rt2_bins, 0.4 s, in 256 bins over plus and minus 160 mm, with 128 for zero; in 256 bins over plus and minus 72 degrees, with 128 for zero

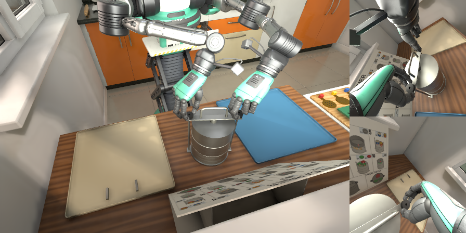R 593 -149 207, 0 1 -100, 27 -96 -1, 21, tips 15 27 125, 24 62 125, 6 64 125, -10 42 57, -22 41 52. L 650 2 208, 0 0 -100, -28 96 0, 21, tips 15 -28 124, 24 -64 126, 6 -63 126, -10 -42 58, -22 -41 53. Base. Camera 987 -325 624, -68 22 -70, 35 94 -5

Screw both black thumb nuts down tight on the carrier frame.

0 127 128 129 128 128 113 239 128 126 128 128 128 128 128 128 128 128 128 128 128 128 128 128 128 128 128 128 128 239 128 128 128 128 128 128 128 128 128 128 128 128 128 128 128 128 128 128
